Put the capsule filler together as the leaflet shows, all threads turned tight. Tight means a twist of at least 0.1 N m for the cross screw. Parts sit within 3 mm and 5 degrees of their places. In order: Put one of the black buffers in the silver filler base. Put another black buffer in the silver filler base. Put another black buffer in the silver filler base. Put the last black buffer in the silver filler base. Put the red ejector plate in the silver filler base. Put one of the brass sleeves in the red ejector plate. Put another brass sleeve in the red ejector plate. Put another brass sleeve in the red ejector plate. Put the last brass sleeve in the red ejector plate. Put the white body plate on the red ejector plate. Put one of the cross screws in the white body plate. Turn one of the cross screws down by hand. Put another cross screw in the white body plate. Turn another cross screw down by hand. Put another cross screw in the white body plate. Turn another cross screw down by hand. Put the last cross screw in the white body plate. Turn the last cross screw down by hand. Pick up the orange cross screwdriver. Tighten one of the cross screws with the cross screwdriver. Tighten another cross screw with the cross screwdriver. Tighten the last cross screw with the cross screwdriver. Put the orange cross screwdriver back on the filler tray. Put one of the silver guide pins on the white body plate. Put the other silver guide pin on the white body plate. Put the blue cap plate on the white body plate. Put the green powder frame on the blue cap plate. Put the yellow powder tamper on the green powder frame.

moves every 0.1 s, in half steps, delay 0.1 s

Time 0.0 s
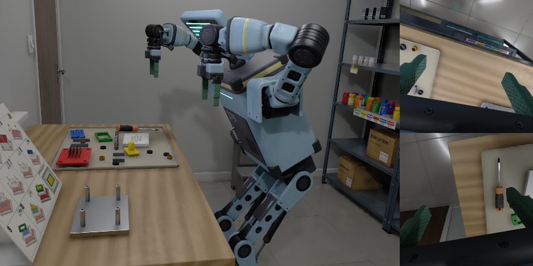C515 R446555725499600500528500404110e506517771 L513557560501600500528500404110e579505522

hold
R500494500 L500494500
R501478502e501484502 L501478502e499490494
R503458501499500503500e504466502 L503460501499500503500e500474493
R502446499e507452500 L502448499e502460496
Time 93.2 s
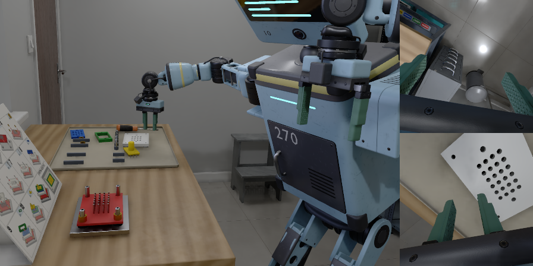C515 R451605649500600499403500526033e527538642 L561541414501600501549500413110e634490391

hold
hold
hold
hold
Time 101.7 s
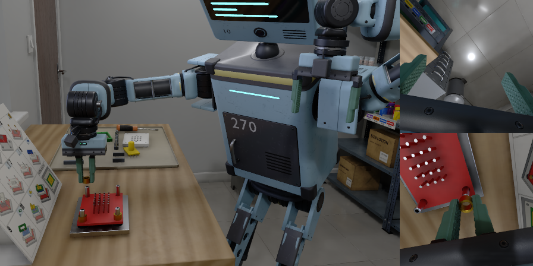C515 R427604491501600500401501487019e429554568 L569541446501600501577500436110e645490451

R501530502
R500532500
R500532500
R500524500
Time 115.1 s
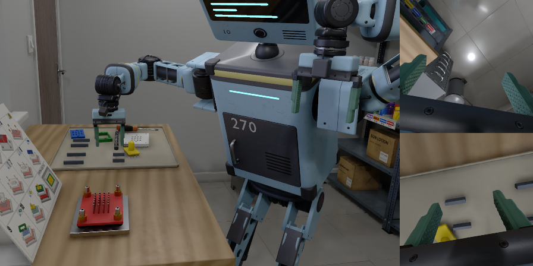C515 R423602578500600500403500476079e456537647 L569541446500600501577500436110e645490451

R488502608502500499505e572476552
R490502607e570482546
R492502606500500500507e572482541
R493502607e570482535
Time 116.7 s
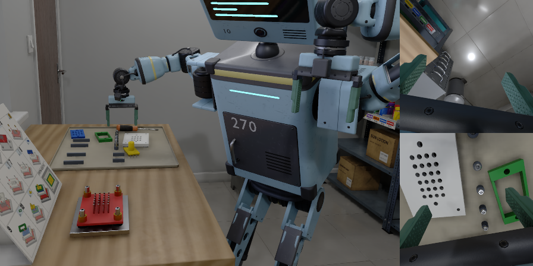C515 R419604653501600500403501475108e493530665 L569541446501600501577500436110e645490451

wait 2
B501503498
B506509492
B512517484
B517524477
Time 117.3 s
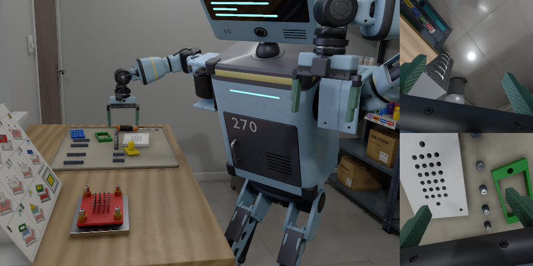C515 R422604653501600500403501477108e494530664 L568540444501600500576500435110e645490449

R501496495 B520527473
B520527473
B517524476
B512518483
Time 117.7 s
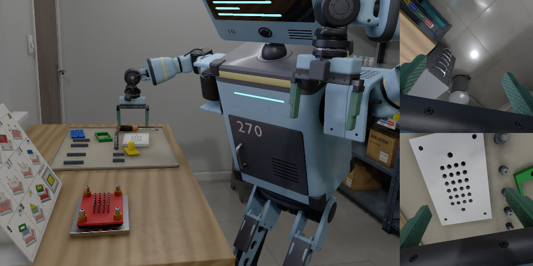C515 R433603649501600500401501484108e506529656 L563541429501600501571500430110e640490430

B506509491
hold
hold
hold
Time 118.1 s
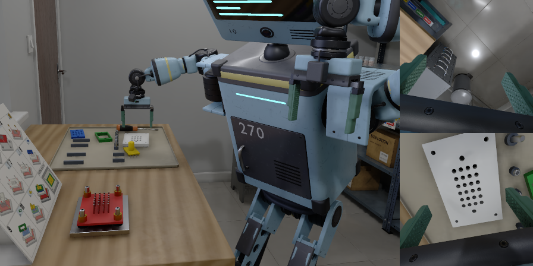C515 R437604648500600500401501487108e511529652 L561541425501600501569500428110e637490422

hold
hold
hold
hold
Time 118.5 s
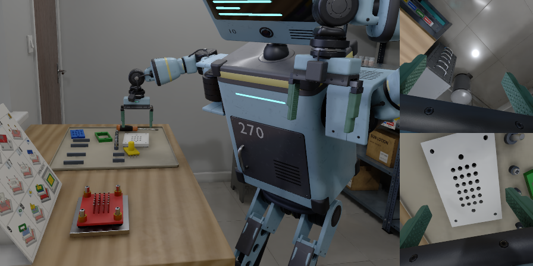C515 R437604649501600500401501487108e511529652 L561541426501600501569500428110e637490423

R495516499508500498500
R490530495516500495500
R489536493520500495500
R490536495518502496500
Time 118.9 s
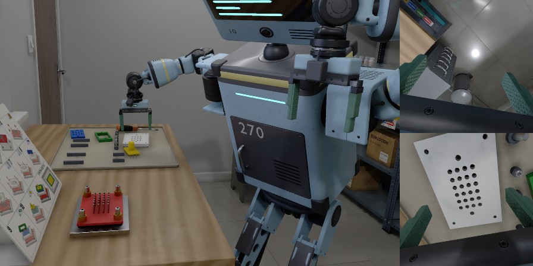C515 R435609648503599510401505487108e506529651 L561541426501600501569500428110e637490423

R495532499
R498526501504500500500
R501518502
R502514499
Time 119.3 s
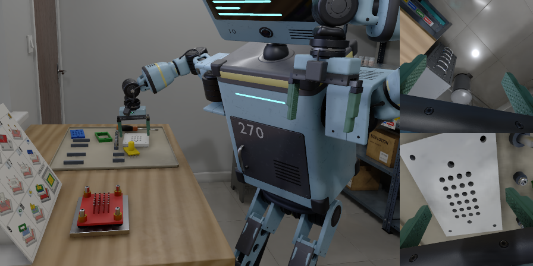C515 R434614648505599515401506488108e502529651 L561541426501600501569500428110e637490423

R504506500e504508502
R508502502
R511500503
R510500501
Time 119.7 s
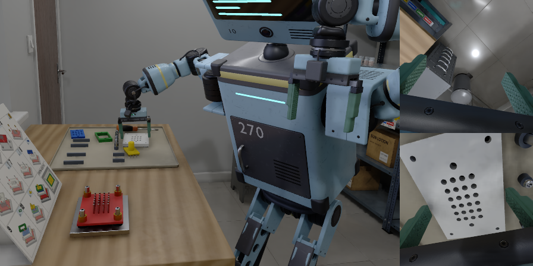C515 R436615648504599515401506488108e503530651 L561541426501600501569500428110e637490423

R507502500498500501500
R505504501499500503500
R504504500499500503500
R504502500499500503500
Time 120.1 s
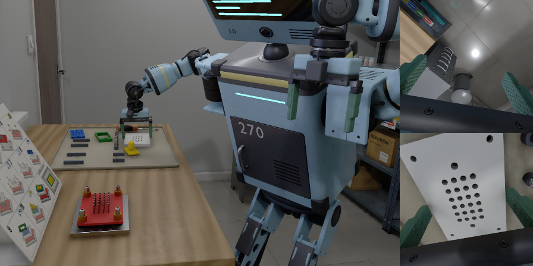C515 R437616648503599514401505488108e504529651 L561541426501600501569500428110e637490423

R503502501499500503500
R503502501499500503500
R503502501499500503500
R503504501500500504500
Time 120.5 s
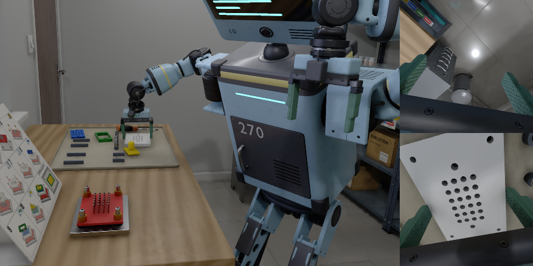C515 R437616648501599514401502488108e506529652 L561541426501600501569500428110e637490423

R503506501
R503508501498500504500
R503508501491500501500
R503510501486500499500
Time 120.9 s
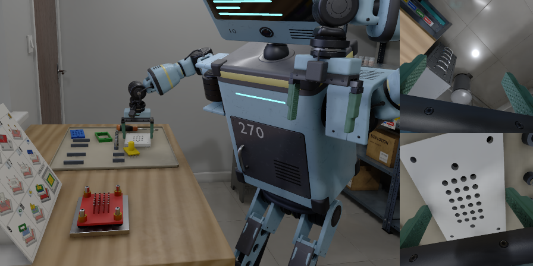C515 R438616648499599511401501487108e508529652 L561541426501600501569500428110e637490423

R501510502481502500500
R501510502481502500492
hold
hold
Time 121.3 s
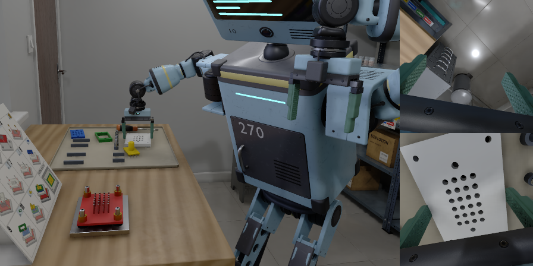C515 R438616648501600500401501488102e508531652 L561541426501600501569500428110e637490423

hold
R500508500499500503500
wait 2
R500508500499500503510
hold
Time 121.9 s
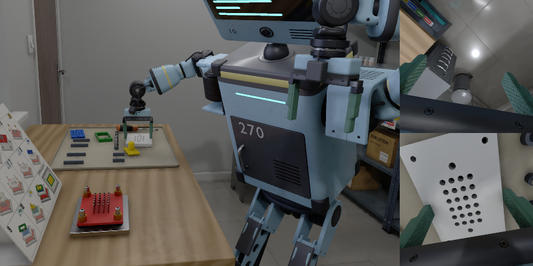C515 R438616648501600500401501488100e508532652 L561541426501600501569500428110e637490423

hold
R501508502
R501500502
R501488502
R498468501
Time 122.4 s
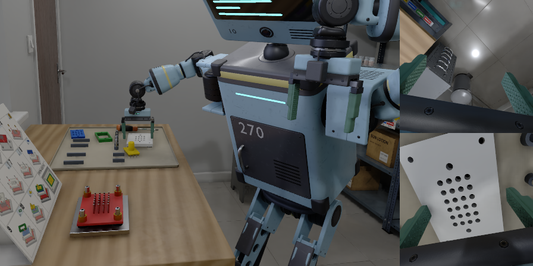C515 R438616648501600500401501488110e509531652 L561541426501600501569500428110e637490422

R497450499e519488500
R499448498e516490500
R500458500
R500474500
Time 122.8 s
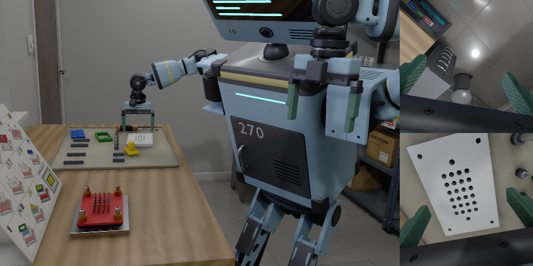C515 R438606648500600500401500488110e512529652 L561541426501600501569500428110e637490423

R498488501
hold
hold
hold
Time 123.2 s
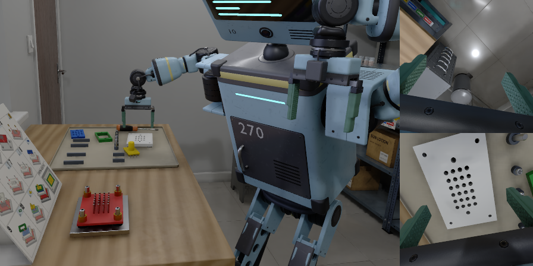C515 R438604648500600500401500488110e512528652 L561541426501600501569500428110e637490423

R509516499508500505500
R518530499515500510500
R521534499518500510500
R516532500516500511500
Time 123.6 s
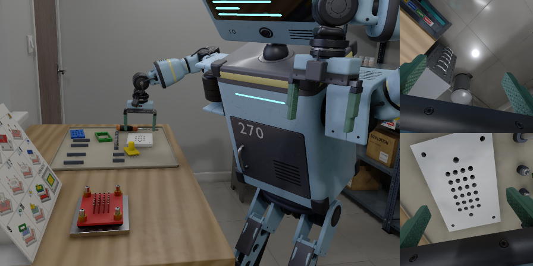C515 R440608648496600507401497488110e514527652 L561541426501600501569500428110e637490423

R507530500e508506502
R503526501504500502500e499512503
R500520500
R499514498
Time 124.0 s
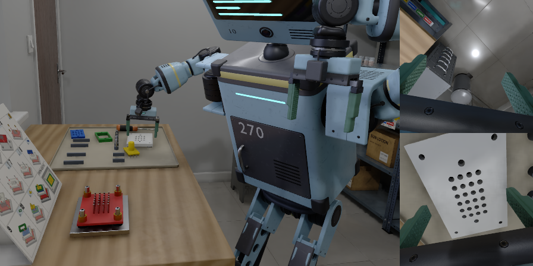C515 R442615648492599513401493488110e515528652 L561541426501600501569500428110e637490423

R496508500
R490502499
R490500499
R490500499
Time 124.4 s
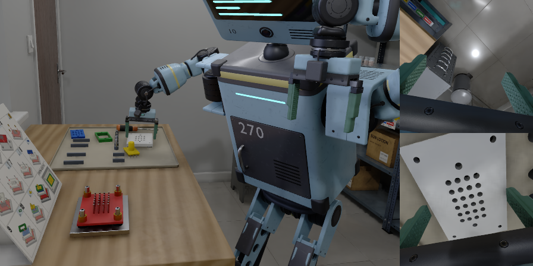C515 R440615648492599513401493488110e514528652 L561541426501600501569500428110e637490423

R493502500501500497500
R495502499
R495504499501500497500
R496504500501500497500
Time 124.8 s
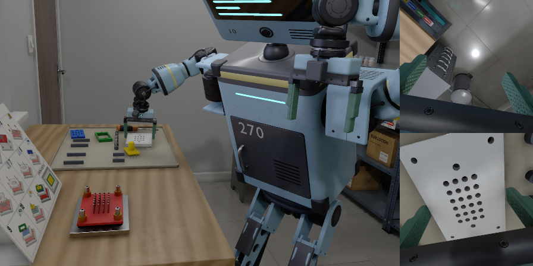C515 R439616648494599514401495488110e511529652 L561541426501600501569500428110e637490423

R497504499500500496500
R497502499
R497504499501500497500
R497506499501500497500
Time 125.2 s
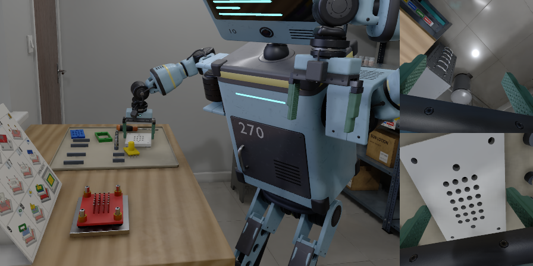C515 R438616648496599514401497488110e510529652 L561541426501600501569500428110e637490423

R498506501501500495500
R498508501499500494500
R498508501492500495500
R500504500486500497500
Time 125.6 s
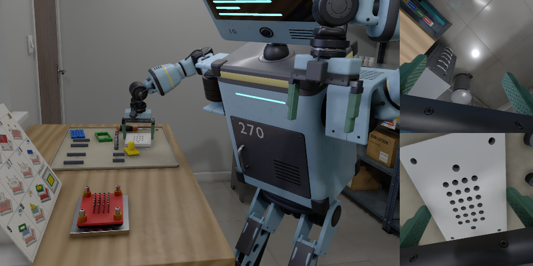C515 R438617648498599512401500488110e508529652 L561541426501600501569500428110e637490423

R500502500482500497500
R500502500482500497500
hold
hold
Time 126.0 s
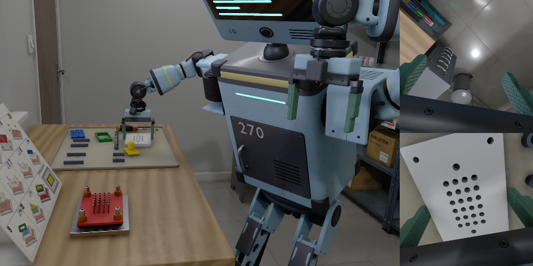C515 R438617648500600500401500488110e509531652 L561541426501600501569500428110e637490423

hold
R500502500500500500490
hold
hold
hold
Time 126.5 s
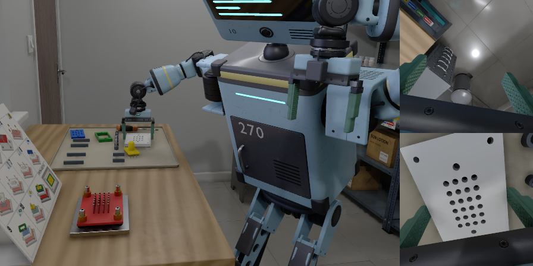C515 R438617648500600500401500488110e509531652 L561541426501600501569500428110e637490423

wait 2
R500484500
R499464498e512494500
R499438487e513486499
R498422466e512476497
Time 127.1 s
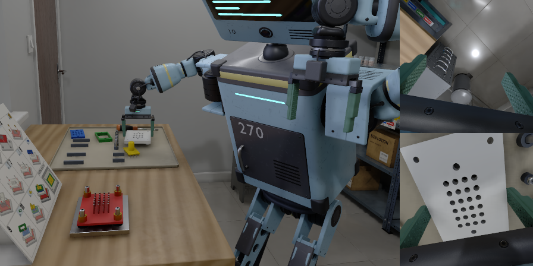C515 R438612647500600500401500488110e510531652 L561541426501600501569500428110e637490423

R498434436e501476497
R495462407e484486496
R496484393e468492494
R495494388499498498500e458498493
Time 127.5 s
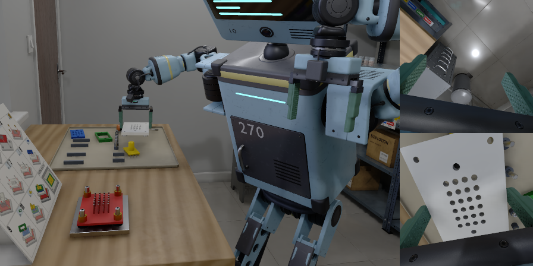C515 R437601629500600501401500488110e508526651 L561541426501600501569500428110e637490422

R495496388e451504492
R495496388500498500500e444508489
R496496390e438510486
R495496388e430514482
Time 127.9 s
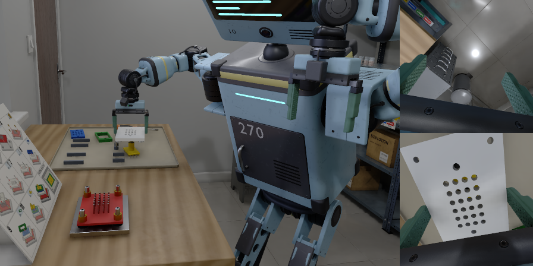C515 R436600608500600501401501487110e500527650 L561541426501600501569500428110e637490423

R495496388498498501500e424518476
R495498388e417526468
R495496388
R495496388500498500500
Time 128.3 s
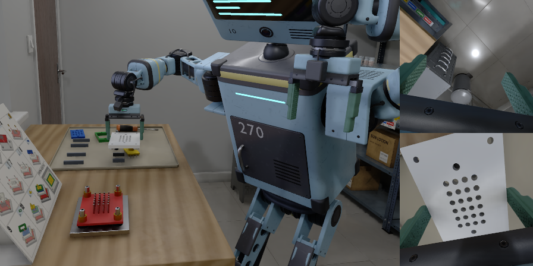C515 R435600580500600500401500486110e479532643 L561541426501600501569500428110e637489423

R496496390
R495496388
R495498388
R495498388500498500500
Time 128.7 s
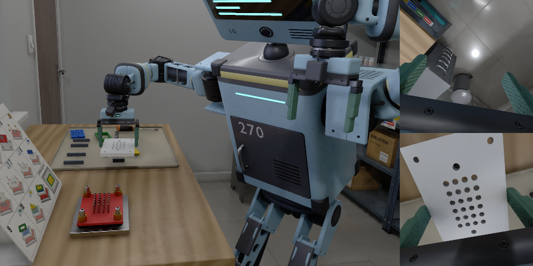C515 R434599559500600501401500485110e464538633 L561541426501600501569500428110e637489423

R495496388
R495496388498498501500
R495496388
R496496390500498500500e450524395
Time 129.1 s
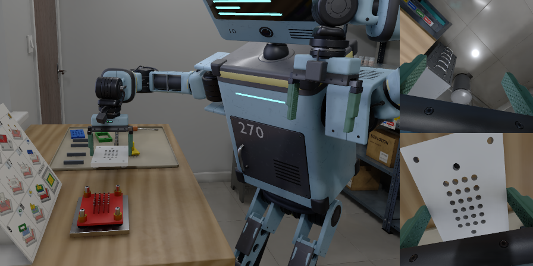C515 R433599535500600500401500484110e448548614 L561541426501600501569500428110e637489423

R495496388
R495496388498498501500
R495496388
R494496389
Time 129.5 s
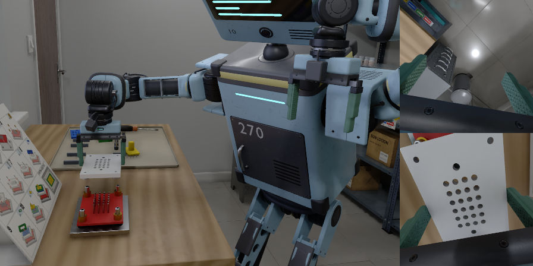C515 R431598508500600500401500483110e437553584 L561541426501600501569500428110e637490423

R496496390500498500500
R496496390
R497496394
R496496404498498501500
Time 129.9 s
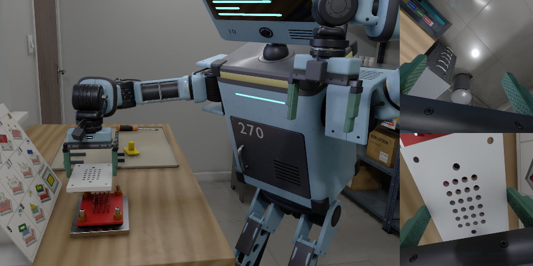C515 R431598485501600501402501482110e437555560 L561541426501600501569500428110e637490423

R496496428
R496498451
R498498478
R499498494
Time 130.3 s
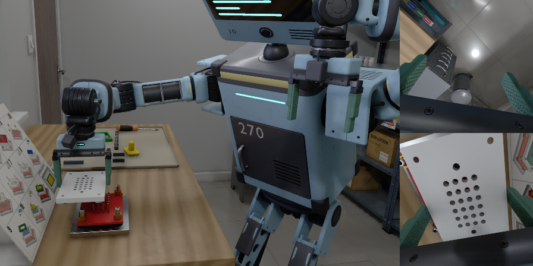C515 R430598473501600500402501481110e439554549 L561541426501600501569500428110e637490423

hold
hold
R523502507
R548508513
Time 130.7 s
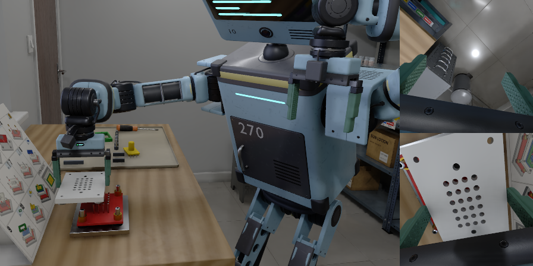C515 R430598473500600500402500482110e439554549 L561541426501600501569500428110e637490423

R553510514500498500500
R542510512
R523510507
R508512502
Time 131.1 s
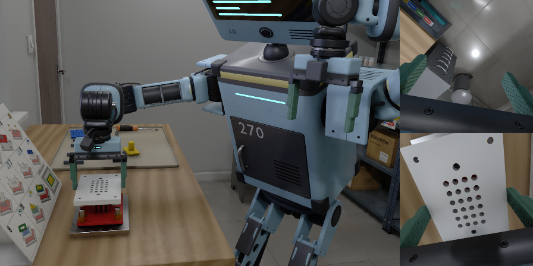C515 R440600476500600500402500481110e439557552 L561541426501600501569500428110e637490423

R503510501
R500510500
R500512500
R500514500
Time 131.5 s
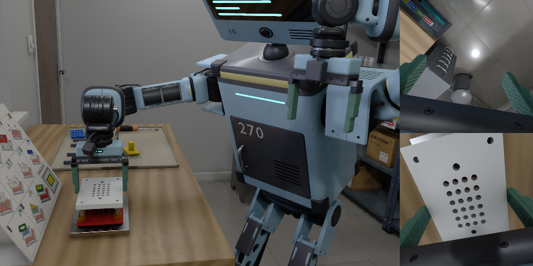C515 R441603476500600500402500481110e439558552 L561541426501600501569500428110e637490423

R500510500
hold
hold
R500504500500500500510
hold
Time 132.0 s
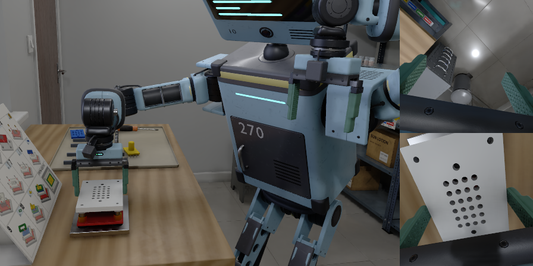C515 R441604476500600500402500481110e439558552 L561541426501600501569500428110e637490423

R500502504
R499500510
R497498518
R494498525
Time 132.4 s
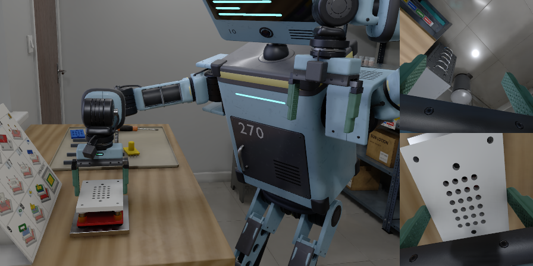C515 R441604476500600500402500480110e439559553 L561541426501600501569500428110e637490422

R494496529
R494494529
R494494529
R494494529
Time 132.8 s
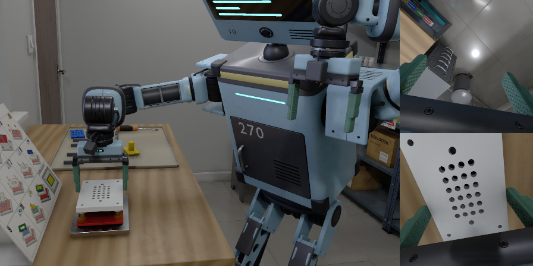C515 R440603481500600499402500480110e438558558 L561541426501600501569500428110e637490423

R494490529
R494486525
R497488518
hold
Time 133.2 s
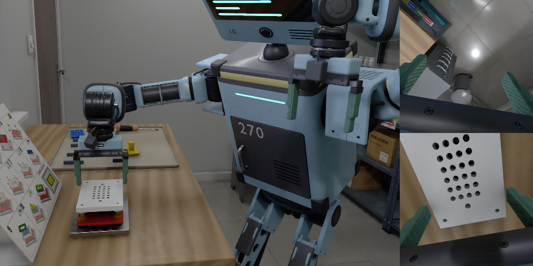C515 R438601487500600500402500481110e437557564 L561541426501600501569500428110e637490423

R499500503
Re499492498
hold
hold
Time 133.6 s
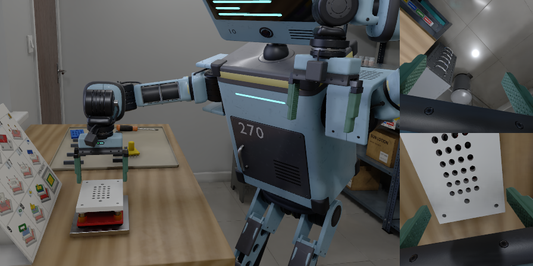C515 R438601488500600500402500481110e437556565 L561541426501600501569500428110e637490423

hold
R499484503
R497468511500500500495
R492466540500498500500
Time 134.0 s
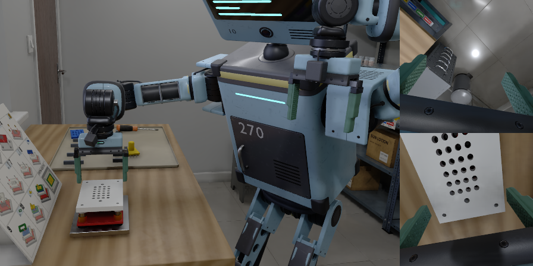C515 R438599489500600500402500481109e436555565 L561541426501600501569500428110e637490423

R488474573500494500495
R484488596500492500500
R485500605502492499494
R484506608502492499500
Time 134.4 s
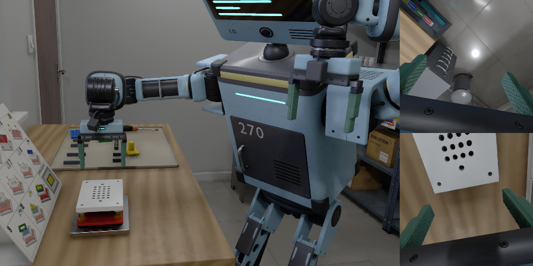C515 R435594505500600500403500477095e437552584 L561541426501600501569500428110e637490422

R483506606500494500495
R483508606499494498500
R481508607499492498495
R482506609502492499500
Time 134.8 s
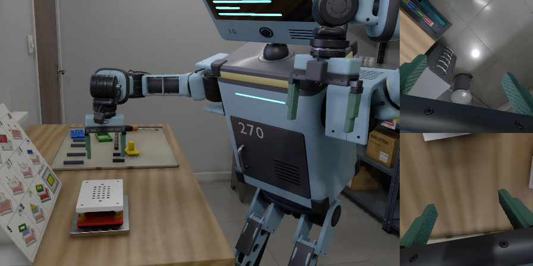C515 R432596525500600500404500472089e442550601 L561541426501600501569500428110e637490422

R484506608502492499494
R483506606500494500500
R481506607500494500495
R481506607500492500500
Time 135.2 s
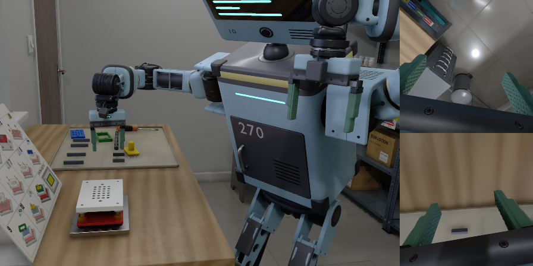C515 R428597551500600500406500466073e457542626 L561541426501600501569500428110e637490422

R481508607500492500494
R483506606500492500500e563474553
R483506606502494499495
R483506606500494500500
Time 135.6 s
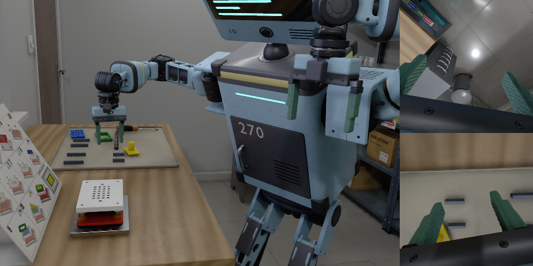C515 R424599575500600500408500460062e471536638 L561541426500600501569500428110e637489423

R482510609500492500495
R482506609500492500500
R483506606500492500494
R481506607501492502500e538492517
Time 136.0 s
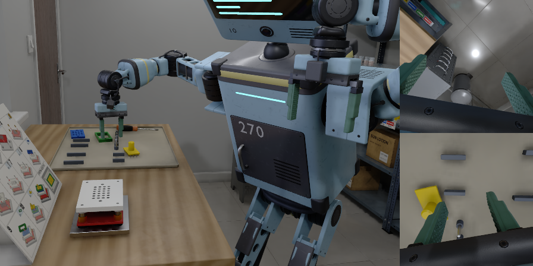C515 R421600595501600500410500456057e480532643 L561541426501600501569500428110e637489423

R481506607503492501495e532496514
R483506606500492500500e525498510
R483506606500494500494e519498507
R483508606500494500500e512502504
